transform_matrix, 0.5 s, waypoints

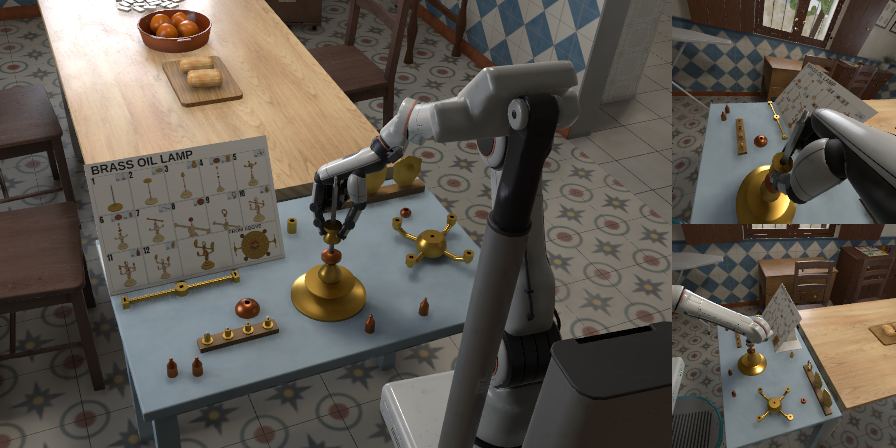R 554 181 947, -30 18 -94, 50 87 0, 9, tips 22 45 176, 22 86 178, 9 64 89, -14 61 79, -31 60 72. Camera -686 578 1975, 75 -24 -62, -27 -96 5
matrix: -0.811 0.501 -0.301 0.554 0.469 0.865 0.178 0.181 0.350 0.003 -0.937 0.947; gripper: 0.009; thumb: 0.022 0.045 0.176; index: 0.022 0.086 0.178; middle: 0.009 0.064 0.089; ring: -0.014 0.061 0.079; little: -0.031 0.060 0.072

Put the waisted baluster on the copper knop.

matrix: -0.812 0.503 -0.296 0.553 0.471 0.864 0.177 0.180 0.345 0.004 -0.939 0.910; gripper: 0.000; thumb: 0.024 0.058 0.173; index: 0.024 0.072 0.174
